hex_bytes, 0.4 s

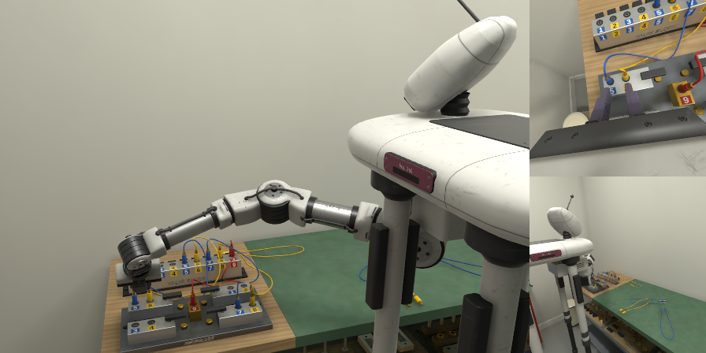R -356 642 1107, -17 76 62, 97 1 26, 26. Base. Camera 774, -1 29 96, 100 2 0

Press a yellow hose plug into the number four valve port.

80DC627A47F45A5820C46800800800
